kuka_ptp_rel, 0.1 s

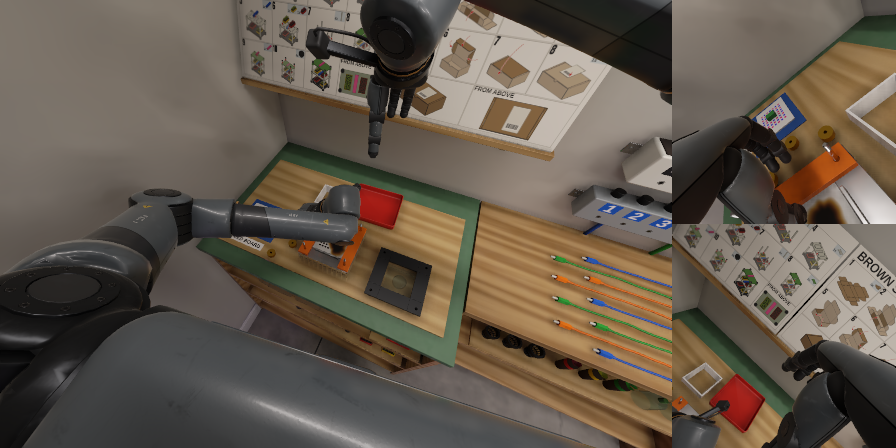R joints 96 44 -62 101 -111 94 -105, 503 49 453, 0 0 -100, 100 0 0, 96, tips 17 -13 122, 29 106 123, 6 107 125, -18 107 121. L joints 43 44 -75 103 36 -107 151, 499 199 79, 0 0 -100, -15 -99 0, 48, tips 17 -14 124, 26 -79 125, 6 -79 125, -13 -40 67. Torso joints 770. Base. Head 16 56. Camera 119 20 712, 54 15 -83, 28 -96 0

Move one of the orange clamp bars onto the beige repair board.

L: PTP_REL {A1 -0.07, A2 -0.19, A3 -0.14, A4 -0.37, A5 -0.15, A6 0.25, A7 -0.01}
L: GRIP(48.6)
